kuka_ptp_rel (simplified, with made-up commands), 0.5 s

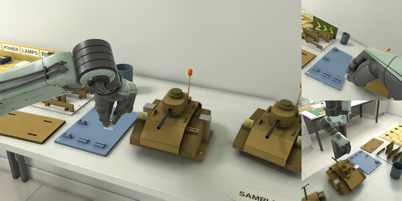R joints 85 12 97 41 -94 -49, 276 -448 948, 15 16 -98, 92 -39 8, 0, tips 19 47 148, 31 63 150, 8 66 149, -13 50 71. Torso joints 759. Camera -388 -559 1354, 88 1 -47, 2 -100 2

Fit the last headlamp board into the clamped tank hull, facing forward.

PTP_REL {A1 1.27, A2 16.55, A3 -16.47, A4 0.31, A5 -1.71, A6 -1.69}
SET_ring({ring_x 0.0, ring_y 1.2, ring_z -3.4})
